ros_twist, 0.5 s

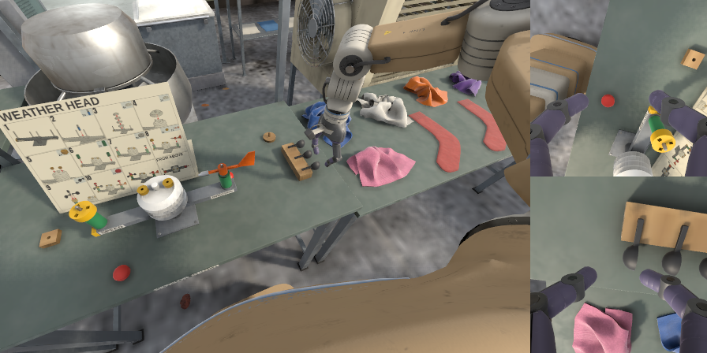R 426 -353 100, -1 1 -100, 100 10 -1, 40, tips 0 -29 146, 0 28 147. L 323 409 251, 0 0 -100, 94 34 0, 56, tips 0 37 146, 0 -36 146. Base. Camera 85 -26 594, 55 -22 -81, -37 -93 0

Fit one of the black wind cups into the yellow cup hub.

right_twist: {linear: {x: 0.006, y: 0.002, z: -0.008}, angular: {x: -0.01, y: 0.00, z: -0.16}}
right_gripper: {position: 0.040}
right_thumb: {thumb_x: 0.000, thumb_y: 0.000, thumb_z: 0.000}
right_index: {index_x: 0.000, index_y: 0.000, index_z: 0.000}
left_twist: {linear: {x: 0.000, y: 0.000, z: 0.000}, angular: {x: 0.00, y: 0.00, z: 0.00}}
left_gripper: {position: 0.057}
left_thumb: {thumb_x: 0.000, thumb_y: 0.000, thumb_z: 0.000}
left_index: {index_x: 0.000, index_y: 0.000, index_z: 0.000}
cmd_vel: {linear: {x: 0.000, y: 0.000}, angular: {z: 0.000}}
